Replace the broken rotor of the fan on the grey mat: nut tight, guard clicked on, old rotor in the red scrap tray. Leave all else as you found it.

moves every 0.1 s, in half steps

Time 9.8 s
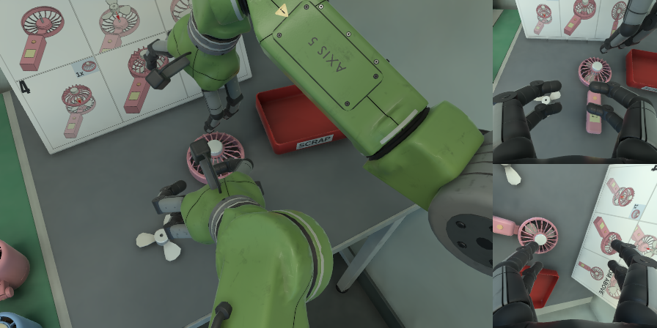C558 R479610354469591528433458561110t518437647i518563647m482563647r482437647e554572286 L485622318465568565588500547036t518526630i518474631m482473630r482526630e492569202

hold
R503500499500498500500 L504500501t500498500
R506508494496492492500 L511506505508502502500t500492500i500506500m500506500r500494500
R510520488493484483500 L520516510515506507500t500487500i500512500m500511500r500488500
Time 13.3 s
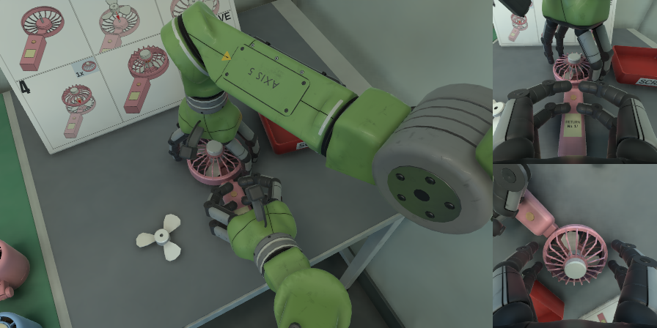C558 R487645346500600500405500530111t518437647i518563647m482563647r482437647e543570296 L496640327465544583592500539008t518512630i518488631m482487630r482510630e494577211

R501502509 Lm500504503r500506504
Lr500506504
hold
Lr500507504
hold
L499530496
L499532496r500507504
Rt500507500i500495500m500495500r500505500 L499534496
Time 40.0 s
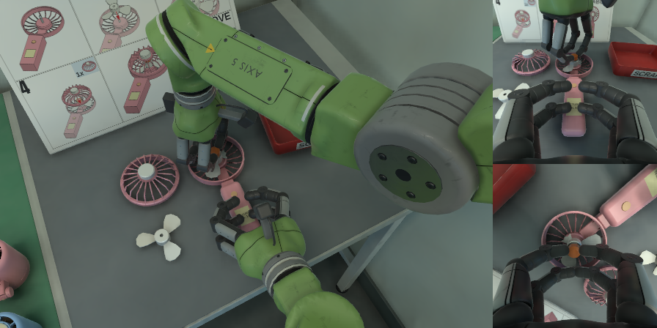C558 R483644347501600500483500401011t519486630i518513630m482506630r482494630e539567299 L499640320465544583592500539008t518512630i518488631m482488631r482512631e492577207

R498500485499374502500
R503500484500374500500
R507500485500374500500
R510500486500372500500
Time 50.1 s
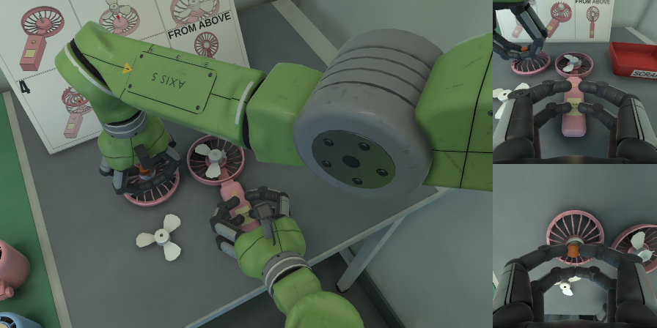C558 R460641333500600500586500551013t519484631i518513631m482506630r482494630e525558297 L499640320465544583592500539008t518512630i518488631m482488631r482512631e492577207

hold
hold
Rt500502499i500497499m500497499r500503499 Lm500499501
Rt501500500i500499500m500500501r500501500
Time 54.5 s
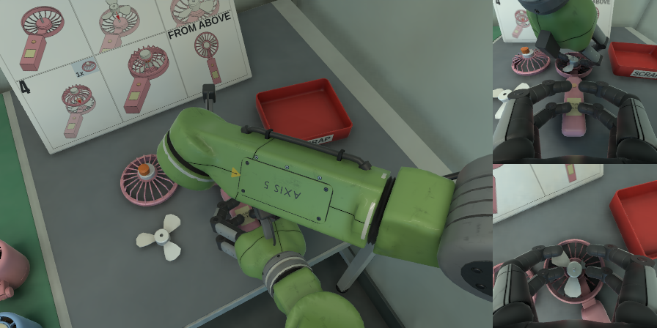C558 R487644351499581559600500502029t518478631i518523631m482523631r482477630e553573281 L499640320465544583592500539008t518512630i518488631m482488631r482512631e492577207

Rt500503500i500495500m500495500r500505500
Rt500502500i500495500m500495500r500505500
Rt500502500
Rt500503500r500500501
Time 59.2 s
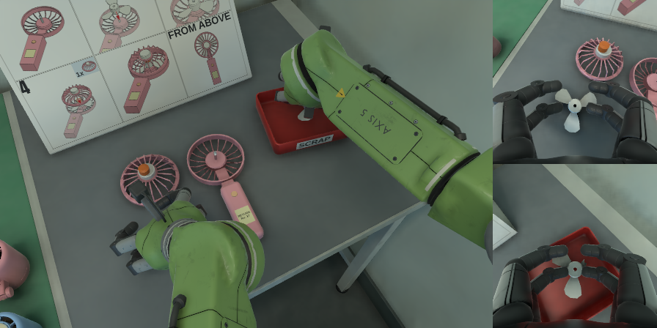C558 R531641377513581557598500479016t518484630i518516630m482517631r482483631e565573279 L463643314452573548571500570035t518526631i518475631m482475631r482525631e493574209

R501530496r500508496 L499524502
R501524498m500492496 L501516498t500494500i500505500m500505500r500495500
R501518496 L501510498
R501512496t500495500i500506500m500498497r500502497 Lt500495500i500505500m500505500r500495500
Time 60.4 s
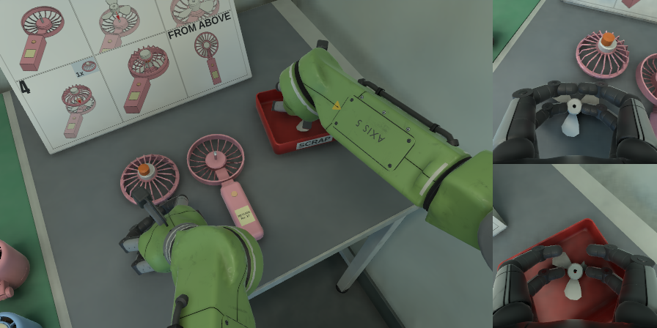C558 R531646377513581558598500479031t518476631i518523631m482523630r482477630e565574280 L463647314452573548571500570000t518510625i518497623m482483630r482517629e493575211

Rm500501501 Lt500506505
Li500488507
Lm500502500
Lm500503499r500498500
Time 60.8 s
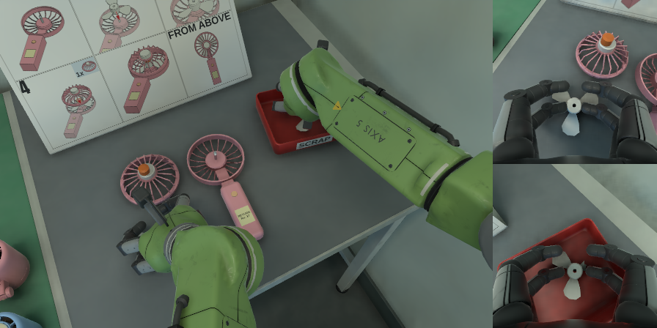C558 R531646377513581558598500479031t518476631i518523631m482524631r482477630e565574280 L463647314452573548571500570016t518516631i518485631m482482631r482518631e493575211

R501496498 Lm500504499r500497500
R501490498
R501484498 Lm500504499
R501478498 L501498498
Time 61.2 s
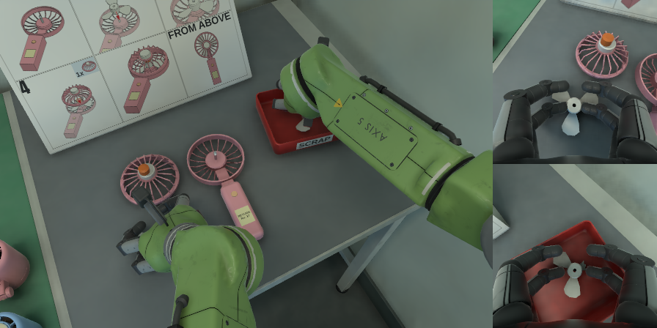C558 R531645377513581557598500479031t518476631i518523631m482524631r482477630e565574279 L463647314452573548571500570016t518516631i518484631m482482631r482517631e493575211

R501474498 L501494498m500505499r500496499
R501470498 L501482498
R501468498 L501470498501502503500m500505498
R500468500 L500458500499508502500r500495498
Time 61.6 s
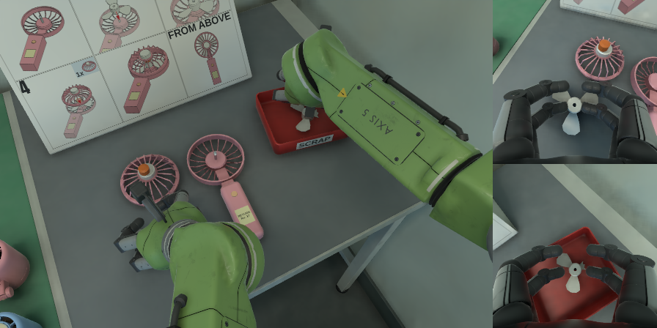C558 R531638377512581558598500479031t518476631i518523631m482524631r482477630e566573278 L463643314452573549572501569016t518516631i518484631m482483632r482518632e493574210

R501478498 L501450503500512500500
R501486498 L510454516500514500500m500505497
L522468536500516500500r500494497
L534482559500516500500m500506497
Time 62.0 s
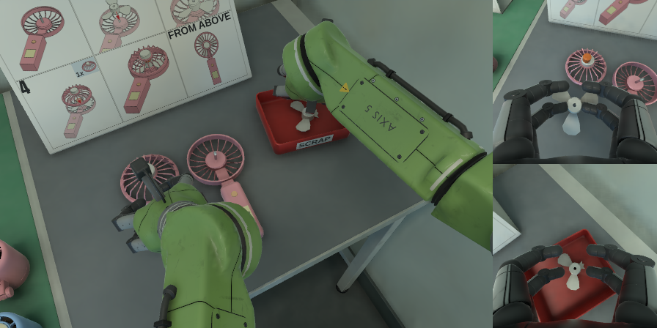C558 R531636377513581558598500479031t518476631i518523631m482524631r482477630e566573278 L465635317457573553578501562016t518516631i518484631m482483631r482518632e493573209

R500500500 L544492574500518500500
L549498580500518500500m500506497r500494497
L551502580501518498500
L549502578501516498500m500506496r500493497
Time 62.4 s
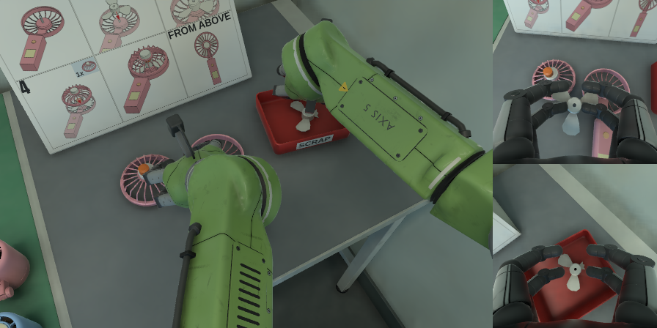C558 R531636377513581557598500479031t518476631i518523631m482524631r482477630e566573278 L476635336465573558586501551016t518516631i518484631m482483631r482517631e494572222

L549500578503516499500m500507496
L544502568502516501500r500493497
L533506554502512501500
L521508534501508498500
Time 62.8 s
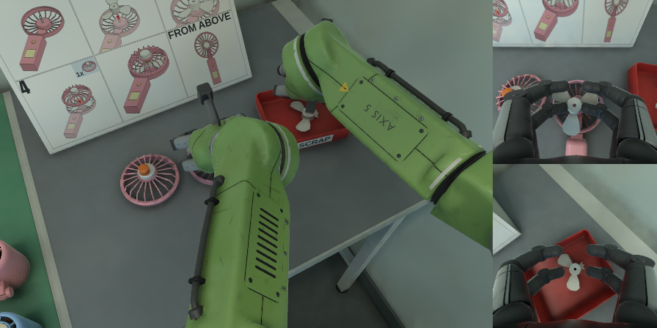C558 R531636377513581557598500479031t518476631i518523631m482524631r482477630e566573278 L484636350470573562590501543016t518516631i518484631m482483631r482517631e496570236

L509508513501504498500
L502504501m500508496r500492496
hold
hold
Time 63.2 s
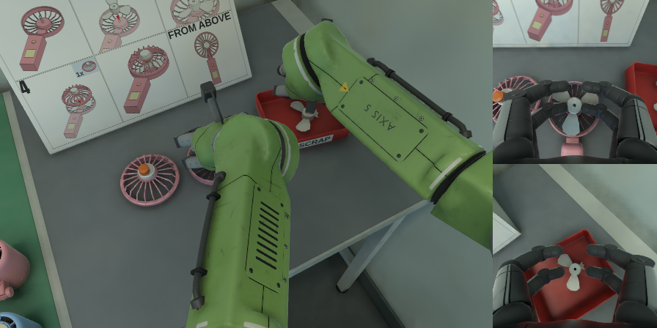C558 R531636377513581558598500479031t518476631i518523631m482524631r482477630e566573278 L485637351471573562591500542016t518516631i518484631m482483631r482517631e496570238

hold
Lm500509496
hold
Lr500492497
hold
L499498496m500509495
Lm500510495r500491496
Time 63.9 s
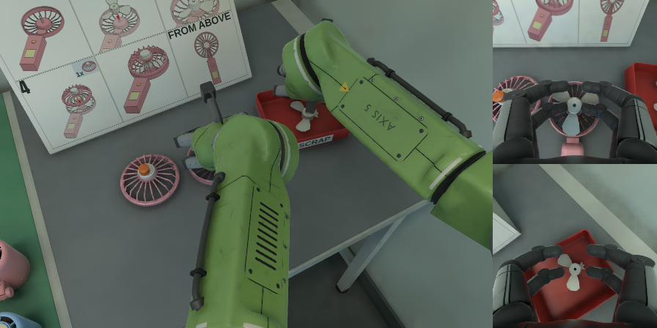C558 R531636377513581557598500479031t518476631i518523631m482524631r482477630e566573278 L485637351471573562591500542016t518516631i518484631m482483631r482517631e496570238

hold
hold
L498502499
L498506499
L499506497
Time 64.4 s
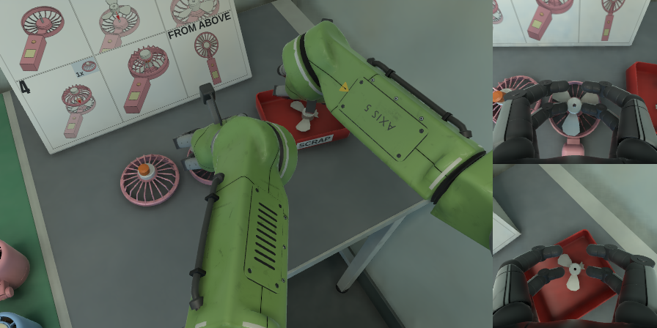C558 R531636377513581557598500479031t518476631i518523631m482524631r482477630e566573278 L485638351471573562591500542016t518516631i518484631m482483631r482517631e496570238

L501504498m500511495
L501506498r500490496
L501508498
L501512498m500511494
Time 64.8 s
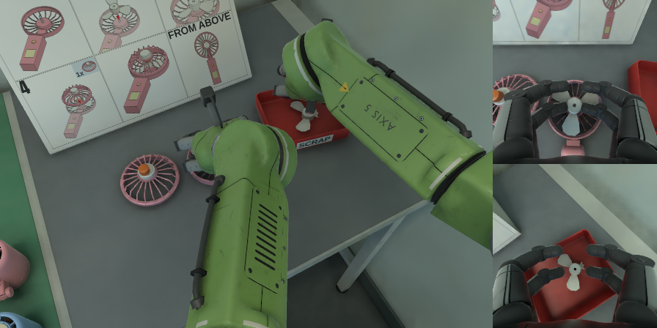C558 R531636377513581557598500479031t518476631i518523631m482524631r482477630e566573278 L485640351471573562591500542016t518516631i518484631m482483631r482517631e496570239

L501516498
L499518496
L501514498
L499510497m500512494
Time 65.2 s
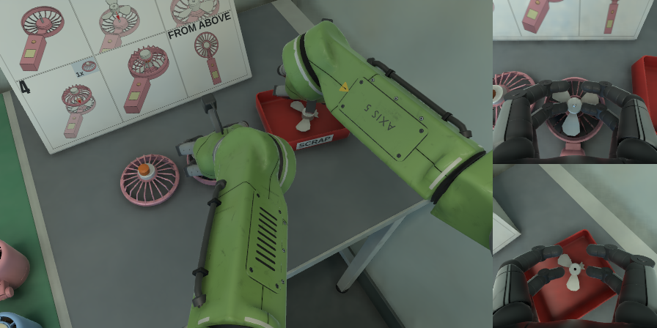C558 R531636377513581557598500479031t518476631i518523631m482524631r482477630e566573278 L485643351471573562591500542016t518516631i518484631m482483631r482517631e496570240

L501506498
Lr500489496
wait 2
Lt500501500i500499500r500490496
Lt500506500i500493500m500506494r500496496
Lt500508500i500492500m500503495r500499497
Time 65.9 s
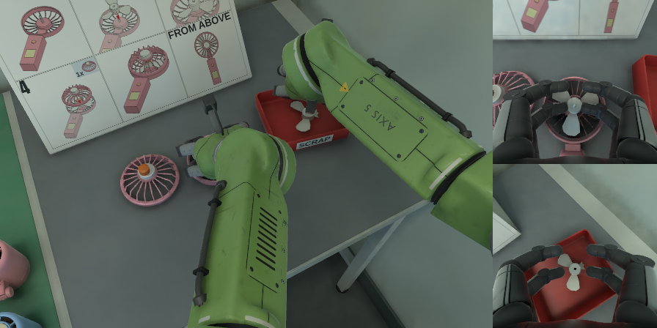C558 R531636377513581557598500479031t518476631i518523631m482524631r482477630e566573278 L485644351471573562591500542019t518518631i518483631m482483631r482517631e496570240

Lt500506500m500501495r500500497
Lm500500497r500501498
Lm500499498r500501499
Lm500498500r500502500
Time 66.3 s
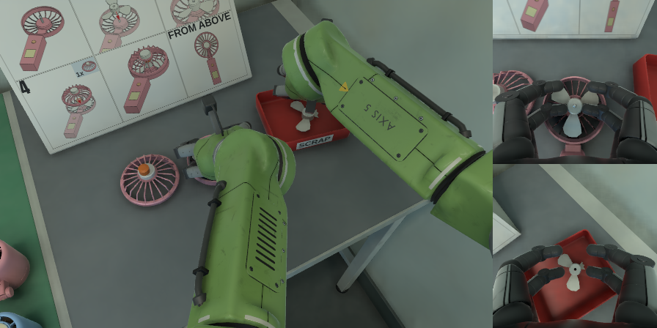C558 R531636377513581557598500479031t518476631i518523631m482524631r482477630e566573278 L485644351471573562591500542032t518524631i518477631m482482627r482519628e496570240

Lm500496502r500503501
L499498497m500495504r500504502
Lr500504502
Lm500497502
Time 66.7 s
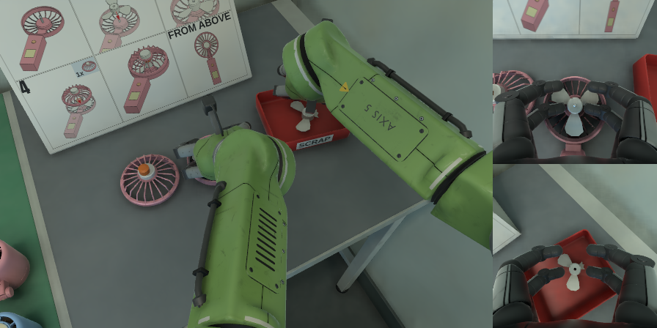C558 R531636377513581557598500479031t518476631i518523631m482524631r482477630e566573278 L485644351471573562591500542032t518524631i518476631m482478630r482522630e496570240

L501496498
L501492498
L501484498
Rt500501500m500499500 L501476496502500501500t500498500i500501500
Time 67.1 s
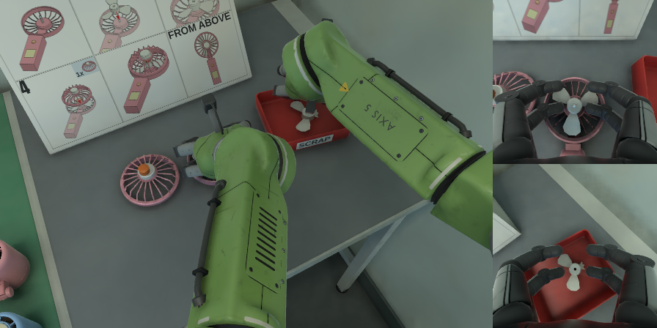C558 R531636377513581557598500479031t518476631i518523631m482524631r482477630e566573278 L485643351471573562591500542032t518524631i518476631m482476630r482524630e496570240

R490498493497494497500t500502499i500497499m500497499r500502499 L504472487506500502500t500493500i500506500m500506500r500494500
R474496484492484491500t500504499i500494498m500494498r500506498 L511470470513502506500t500488500i500512500m500512500r500489500
R449494470484470483500t500501500i500499500m500499500r500501500 L522476444519502508500t500498499i500505498m500504499r500496499
R426492456476454476500t500499501r500499501 L534484416526502512500t500492495i500514492m500514493r500486493
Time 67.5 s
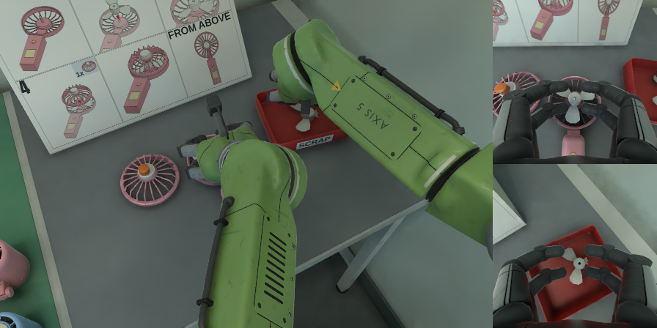C558 R526636374512583554599493490025t518479630i518520629m482520630r482480629e564572279 L487637345469567568591500541015t518515631i518485631m482484630r482516630e496573229

R410490447469442472500 L541490400529502513500t500501500i500503500m500503500r500497500
R404490443466436473500 L543494394529504513500t500499501i500502502m500503502r500497502
R402492445468434475500m500501500 L537498407526504510500t500500503
R404494445467434479500 L531508426522502509500t500496498i500507497m500507497r500493497
